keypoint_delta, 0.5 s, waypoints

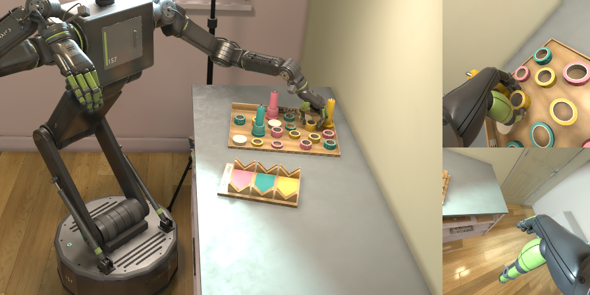R -307 668 1199, 0 100 0, 75 0 -66, 96, tips 15 -12 123, 21 106 124, 4 106 125, -13 107 122, -28 104 102. L 393 1044 1740, 1 100 -1, -98 1 19, 35, tips 15 -22 124, 23 -71 125, 6 -73 125, -10 -40 64, -21 -39 58. Base. Camera 1081, 3 56 83, 100 -5 0

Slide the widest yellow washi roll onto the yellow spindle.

R500500500 L500472500517499497485500503t500488498i500506499m500507499r500500494l501500496
